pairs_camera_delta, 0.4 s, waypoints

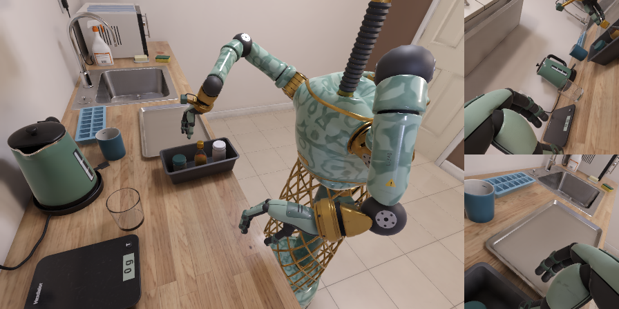R -154 -73 777, -25 92 31, -45 -39 80, 38, tips 13 14 105, 18 65 105, 3 65 105. L 49 146 423, -51 69 52, 82 58 3, 36, tips 13 -16 105, 18 -64 106, 3 -64 106. Camera 563, 5 -77 -64

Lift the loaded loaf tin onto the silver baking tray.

R: position x=-5 y=+6 z=+11 rotation rx=-2.1 ry=+1.0 rz=+0.7 grip=-1 thumb thumb_x=+0 thumb_y=+0 thumb_z=+0 index index_x=+0 index_y=+0 index_z=+0 middle middle_x=+0 middle_y=+0 middle_z=+0 | L: position x=-43 y=-41 z=+129 rotation rx=-8.1 ry=+7.6 rz=+25.2 grip=+2 thumb thumb_x=+0 thumb_y=+1 thumb_z=+0 index index_x=+0 index_y=-1 index_z=+0 middle middle_x=+0 middle_y=+0 middle_z=+0
